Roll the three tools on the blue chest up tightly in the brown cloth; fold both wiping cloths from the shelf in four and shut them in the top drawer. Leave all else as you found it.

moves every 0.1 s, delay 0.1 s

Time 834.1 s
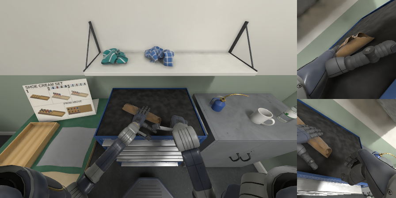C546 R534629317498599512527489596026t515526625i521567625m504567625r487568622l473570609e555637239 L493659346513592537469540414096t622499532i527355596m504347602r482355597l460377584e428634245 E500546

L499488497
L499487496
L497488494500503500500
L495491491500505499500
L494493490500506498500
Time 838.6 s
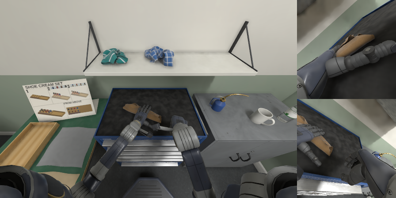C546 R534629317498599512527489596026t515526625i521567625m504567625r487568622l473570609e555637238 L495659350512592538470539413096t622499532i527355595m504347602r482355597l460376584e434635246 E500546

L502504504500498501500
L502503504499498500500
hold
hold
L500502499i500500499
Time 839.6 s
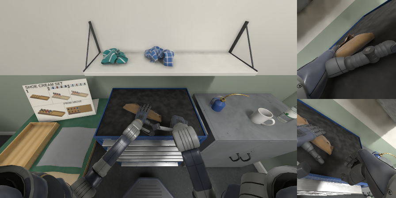C546 R534629317498599512527489596026t515526625i521567625m504567625r487568622l473570609e555637238 L496659352510592538472539413096t622499532i526356596m504347602r482355597l460376584e434635249 E500546

hold
L501502501
L501502503
L502502504
L502502505
L502503504
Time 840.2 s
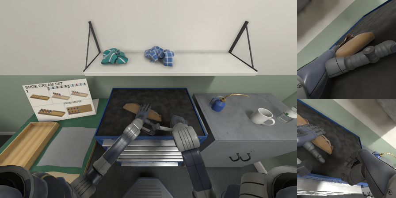C546 R534629317498599512527489596026t515526625i521567625m504567625r487568622l473570609e555637239 L497660354510592538472539413096t622499532i526357596m504347602r482355597l460377584e433634253 E500546

L502503504
L501503505
L501503504
L501502502
hold
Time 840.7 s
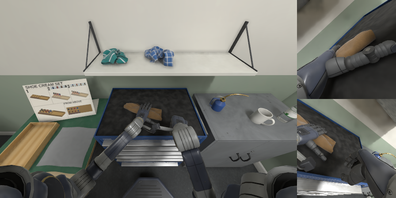C546 R534629317498599512527489596026t515526625i521567625m504567625r487568622l473570609e555637239 L498660356510592538472540413096t622499532i526357596m504347602r482355597l460377584e432634257 E500546

hold
hold
L499502497
L499501495
L498501494
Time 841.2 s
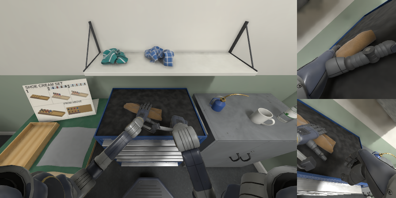C546 R534629317498599512527489596026t515526625i521567625m504567625r487568622l473570609e555637238 L498660356510592538472539413096t622499532i526357596m504347602r482355597l460377584e432634255 E500546

L498501493
L498500493
L498500493
L498500493
L498500493
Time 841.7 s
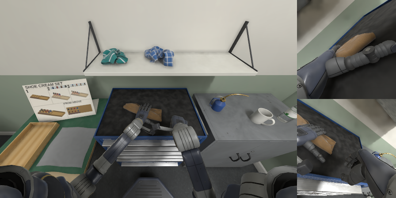C546 R534629317498599512527489596026t515526625i521567625m504567625r487568622l473570609e555637238 L497659353510592538472539413096t622499532i526357596m504347602r482355597l460377584e434635250 E500546

L499498495
L499493496
L495482495
L490474493
L485478490e512503482
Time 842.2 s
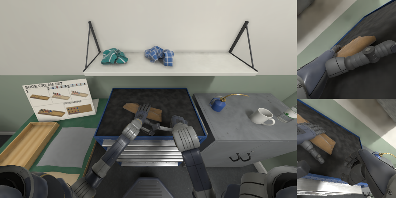C546 R534629317498599512527489596026t515526625i521567625m504567625r487568622l473570609e555637238 L495654350510592538472539412096t622499532i526357596m504347602r482355597l460377585e434635248 E500546

L481484489500499500500e537506466
L478487489e564502459
L472490486500498500500e568495462
L466493483500497500500e549491470
L462496482e529491479
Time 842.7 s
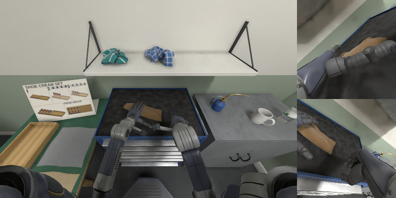C546 R534629317498599512527489596026t515526625i521567625m504567625r487568622l473570609e555637239 L482646344510592538475539412096t622499532i526357596m504347602r482355597l460377585e462635228 E500546

L460497483500498501500i500500501
L461497483500498500500
L462497483499498500500
L462498484499498500500
L462499484500498500500
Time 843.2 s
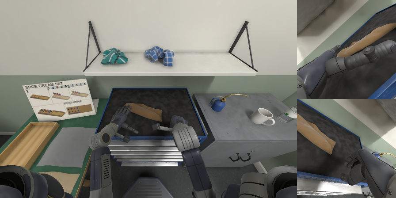C546 R534629317498599512527489596026t515526625i521567625m504567625r487568622l473570609e555637238 L460644335509592538478539411096t622499532i526357597m504347602r482355597l460377585e470632223 E500546

L461499484500498500500
L464499486499498500500
L478499491
L493500497
hold
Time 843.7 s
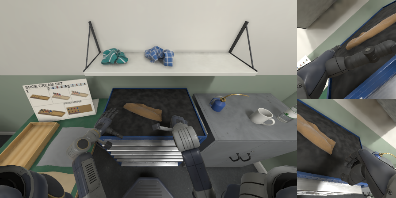C546 R534629317498599512527489596026t515526625i521567625m504567625r487568622l473570609e555637238 L444644329508592538481539410096t622499532i526357597m504347602r482355597l460377585e471632225 E500546

hold
R490500513499502503500t500505500i500496500m500496500r500496500l500496500
R480500528498503505500t500506500i500495500m500495500r500495500l500495500
R477500534498503505500t500506500i500495500m500495500r500495500l500495500e462496528
R477500534498503505500t500505499m500499500r500496500l500496500
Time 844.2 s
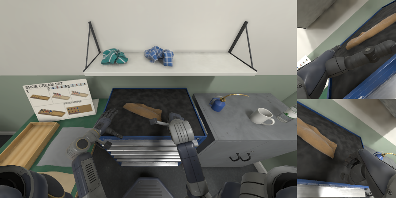C546 R529629326494599510530493595018t515530625i521563625m504563625r487564622l472566609e543636248 L444644329508592538481539410096t622499532i526357597m504347602r482355597l460377585e470632225 E500546

R476500532498504506500t501514496i500493498m500496499
R478499532498504507500t500505498i500497499m500498499
R479500532499504507500t501510497i500494498m500496499
R478501532499504506500t499493502i500503501m500500501
R477501532498504506500i500503501
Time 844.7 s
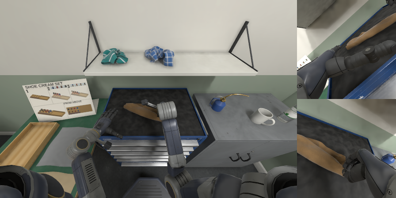C546 R515630344482598506538501593001t516541622i521557624m504559624r487561622l472563609e529630261 L444644329508592538481539410096t622499532i526357597m504347602r482355597l460377585e471632225 E500546

R477501532498504507500
R478502532498504507500m500501500
R479504532498504506500
R480513529500502504500
R483520523
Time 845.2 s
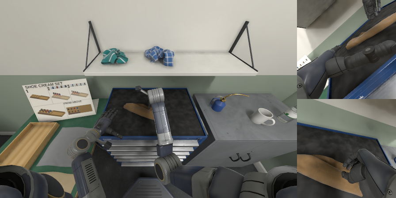C546 R502632363471596502543511589012t515533624i521560625m504560626r487561622l472563609e520621273 L444644329508592538481539410096t622499532i526357597m504347602r482355597l460377585e471632225 E500546

R491514512
R498504503
hold
R501500498500500500500
hold
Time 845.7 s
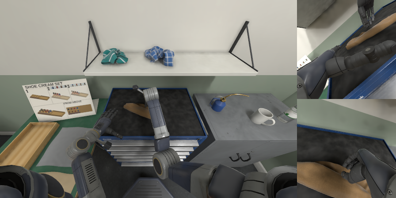C546 R498637368471596503543510590012t515533624i521560625m504561626r487561622l472563609e520620274 L444644329508592538481539410096t622499532i526357597m504347602r482355597l460377585e471632225 E500546

R501503499
R501506499
R501508499
R501508499
R501507499
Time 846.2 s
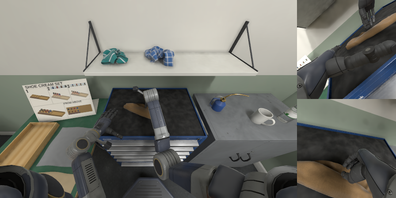C546 R499640368471596503543511590012t515533624i521560625m504561626r487561622l472563609e521621273 L444644329508592538481539410096t622499532i526357597m504347602r482355597l460377585e471632225 E500546

R500507499
R500507499
R501506498
R501504498
hold
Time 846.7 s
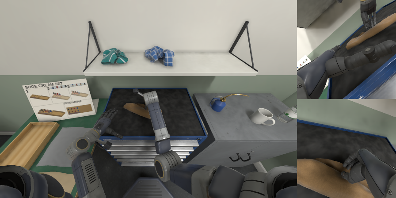C546 R499643368471596503543510590012t515533624i521560625m504561625r488560621l472563609e522622272 L444644329508592538481539410096t622499532i526357597m504347602r482355597l460377585e471632225 E500546

hold
R500502498501500500500t500493500i500507500m500508500r500509501l500507500
R499502496501500499500m500509499r500510501
R499501495501500499500m500510500r500512501
R499502496502500499500t500496500r500509501
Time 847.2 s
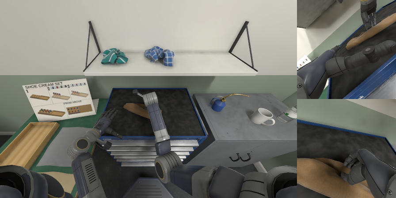C546 R498643367472596505543508590024t515529624i521567625m504569625r488566621l472569609e522623271 L444644329508592538481539410096t622499532i526357597m504347602r482355597l460377585e471632225 E500546

R499502496502500499500m500500501r500507501
R499502496502500499500t500496501
Rt500499501m500501500r499501501l500498500
Rt500505500i500498500m500500499r499495501l500496500
Rt501510498i500496499m500499499r499494500
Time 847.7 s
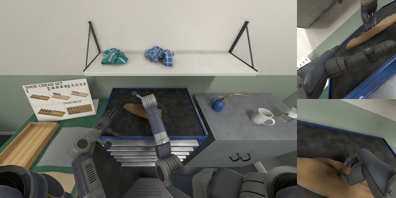C546 R498643367473596508544505590025t515528624i521567625m504570625r488569621l472568609e523624269 L444644329508592538481539410096t622499532i526357597m504347602r482355597l460377585e471632225 E500546

Rt501508498
Rt500503499r500497500l500498500
Rt499491502i500503501m500499501r500504501l500504500
Rt499487502i500508501m500503501r500508501l500508500
R500501497t499487501i500509501m500505501r500513501l500510500
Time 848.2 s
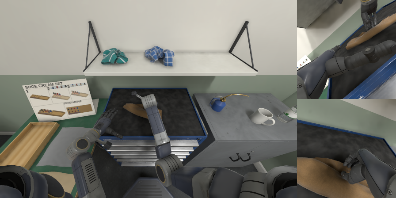C546 R498643366474596508544505590024t515529624i521567625m504568625r488565621l472569609e523624269 L444644329508592538481539410096t622499532i526357597m504347602r482355597l460377585e471632225 E500546

R500502497t500490500m500506500
R500502497500500500500t500492500i500503500m500505500r500510500
R500502496501500500500t500493500r500509500
R500502496r500508501
R500502497m499501500
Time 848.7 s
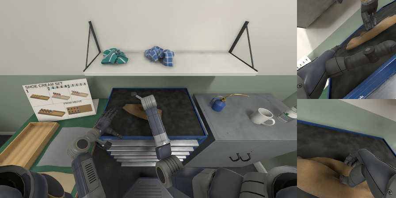C546 R497643365474596509544504590040t516520624i521573625m504575625r488576621l472576609e523625268 L444644329508592538481539410096t622499532i526357597m504347602r482355597l460377585e471632225 E500546

Rr500504501
R500502498t499502500i500499500r499495501l500495500
Rt500509499i500496499m500498499r499493501
Rt500514498i500493499m501496499r500493500
Rt501514498i500493499r500495500
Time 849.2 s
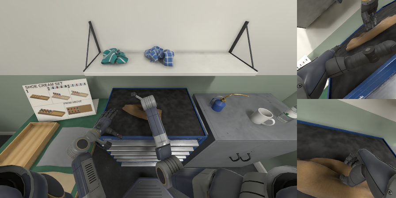C546 R497643365474596509544503590030t516527623i521569625m504573624r488572622l472571609e523625268 L444644329508592538481539410096t622499532i526357597m504347602r482355597l460377585e471632225 E500546

Rt500507499i500496500m500497500r500496500l500499500
R500502498500500500500t499489502i500506501m500501501r500504500l500505500
Rr500506500
Rm500502501r499507501
Rr499506501
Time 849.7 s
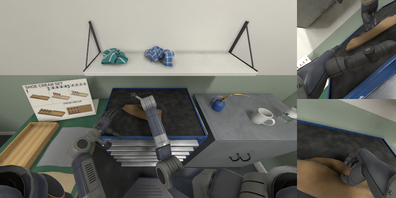C546 R497644365474596510544503590035t515523624i521572625m504572625r488573621l472575609e523625268 L444644329508592538481539410096t622499532i526357597m504347602r482355597l460377585e471632225 E500546

Rt500497500i500501500
Rt500497500m500501500
Rr500504501
Rt500497500m500501500
Rt500497501
R501501499r499504501
R502498501
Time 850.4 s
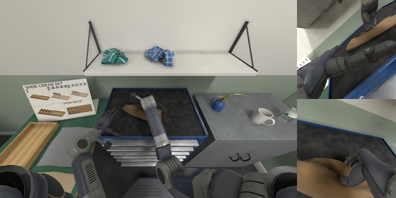C546 R497643365474596510544503590039t515520624i521573625m504574625r488574621l472576609e523625268 L444644329508592538481539410096t622499532i526357597m504347602r482355597l460377585e471632225 E500546

R502494502r499503501
R502490502t501500500r500501501
R503480499t500502500r500497500
R506469495r501497499e491492506
R513469487
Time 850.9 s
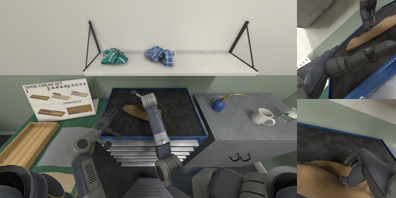C546 R498637365474596509544503590039t515519625i521573625m504574625r487576622l472576609e521623270 L444644329508592538481539410096t622499532i526357597m504347602r482355597l460377585e471632225 E500546

R522478478
R529487473500499499500r500499500
R531492471500497497500
R532495471500495496500 L510499499500502500500e504499499
R532496472501494495500 L524500500500504500500e506497495
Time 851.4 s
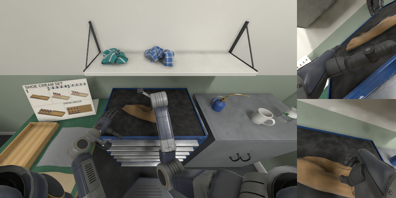C546 R512627353476597509541501591038t515520625i521573625m504574625r488574621l472576609e527628264 L444644329508592538481539410096t622499532i526357597m504347602r482355597l460377585e471632225 E500546

R532496473501494494500 L532500501500506500500e504497492
R533497473501494494500 L535499502500507499500
R533498473501494494500 L535499503500507499500
R532498474501494494500 L534500504500507499500
R532498474501493494500 L534500505500507499500
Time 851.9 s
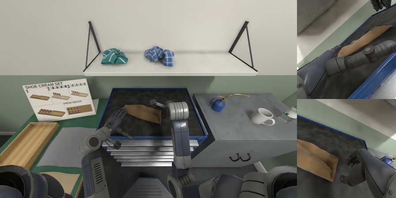C546 R530626338486599510530495595038t515520625i521573625m504574625r488574621l472576609e538634255 L463644330514592536470539413096t622499532i526357597m504347602r482355597l460377585e471631222 E500546

R533498474501494494500 L534500506500508499500
R534499475501494494500 L534501506500508499500
R534499475501494494500 L533500507500507499500e488505509
R524499482501496496500 L531505508500505499500
R510500492 L527513509
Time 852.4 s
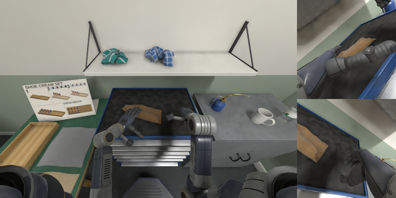C546 R549625325496599511518490598038t515520625i521573625m504574625r488574621l472576609e549637244 L481645334520592533459539417096t622499532i526357597m504347602r482355597l460377585e464634225 E500546

L519513507501501500500
L507506502
R499499499
hold
hold
